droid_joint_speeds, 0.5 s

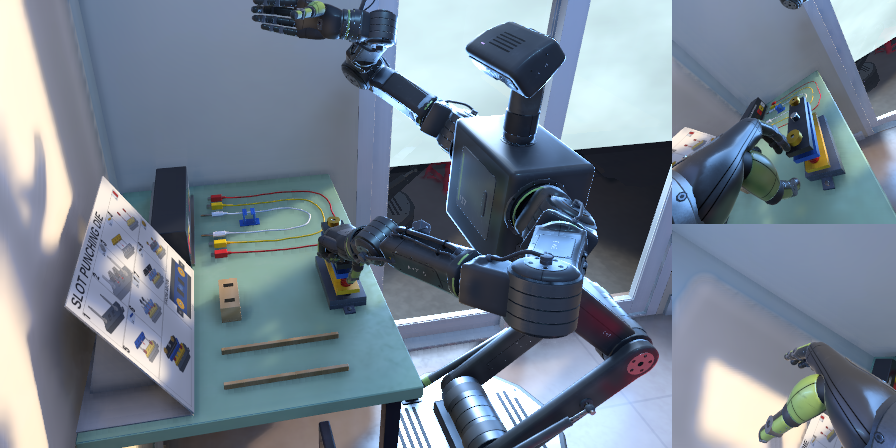R joints 116 52 -61 122 -144 89 -24, 469 -203 564, 85 51 17, 51 -86 2, 96, tips 15 -12 123, 21 106 124, 4 106 125, -13 107 122, -28 104 102. L joints 116 55 -116 123 120 -27 -25, 390 64 125, 6 -28 -96, -25 93 -29, 42, tips 15 -16 124, 23 -70 124, 6 -76 125, -10 -41 66, -21 -39 60. Torso joints 304. Camera 608 1001 815, -18 -83 -52, -98 21 0

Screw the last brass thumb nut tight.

[0.00, 0.00, 0.00, 0.01, 0.00, 0.00, 0.00, 0.00, 0.000, 0.000, 0.000, 0.000, 0.000, 0.000, 0.000, 0.000, 0.000, 0.000, 0.000, 0.000, 0.000, 0.000, 0.000, 0.32, -0.31, -0.26, 0.11, -0.22, 0.17, 0.50, 0.49, 0.000, 0.000, 0.000, 0.000, -0.008, 0.002, 0.001, -0.003, 0.000, 0.000, 0.000, 0.000, 0.000, 0.000, 0.000, 0.002]
